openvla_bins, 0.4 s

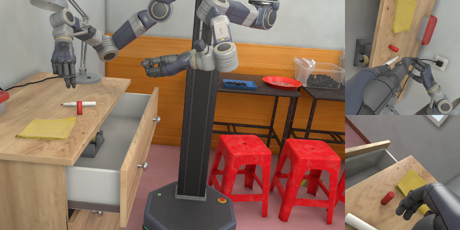R -355 -113 1143, 0 95 33, 24 32 -92, 34, tips 15 22 124, 23 71 125, 6 72 125, -10 40 66, -21 39 60. L -64 -205 1023, -69 -60 40, 61 -78 -11, 0, tips 65 -96 80, 23 -80 105, 5 -84 111, -13 -78 106, -32 -69 91. Camera 1371, 6 -93 -36

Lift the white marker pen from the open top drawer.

128 135 130 128 128 128 90 128 128 128 128 128 128 128 128 128 128 128 128 128 128 128 128 128 128 128 128 128 0 128 128 128 128 128 128 128 128 128 128 128 128 128 128 128
